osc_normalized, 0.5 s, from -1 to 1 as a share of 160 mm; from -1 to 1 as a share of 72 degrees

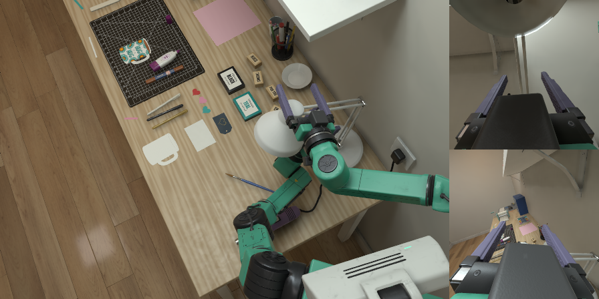R 509 253 478, 84 53 -14, 46 -82 -34, 80. L 554 173 297, 37 -38 85, -71 -70 0, 75. Camera -66 151 1423, 36 21 -91, 31 -95 -10

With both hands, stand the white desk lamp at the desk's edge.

[-0.069, 0.024, -0.150, -0.004, 0.008, 0.000, -1.00, 0.173, -0.150, 0.344, 0.006, 0.000, 0.004, -0.72]
